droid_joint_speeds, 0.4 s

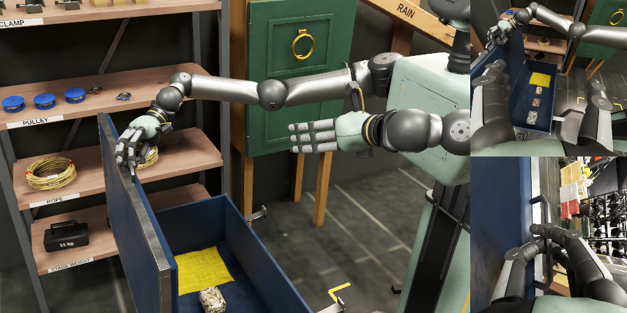R joints 70 27 -21 39 -64 -7 47, 857 -249 1163, 68 60 -41, 48 5 87, 0, tips 0 -5 143, 23 -18 134, 0 7 145, -23 -8 141. L joints 148 63 -134 126 -8 32 -164, 460 62 1333, 16 -91 -39, -99 -17 1, 126, tips 0 76 145, 23 -74 147, 0 -74 147, -23 -74 147. Torso joints 796. Camera 935 798 1761, -30 -81 -50, -94 35 0

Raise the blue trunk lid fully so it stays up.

[-0.01, 0.01, 0.01, 0.03, -0.01, -0.01, 0.01, 0.90, 0.000, -0.090, 0.039, 0.000, 0.061, 0.014, 0.000, 0.058, 0.015, 0.000, 0.053, 0.013, 0.00, 0.00, 0.00, 0.00, 0.00, 0.00, 0.00, 0.00, 0.000, 0.000, 0.000, 0.000, 0.000, 0.000, 0.000, 0.000, 0.000, 0.000, 0.000, 0.000, 0.000]
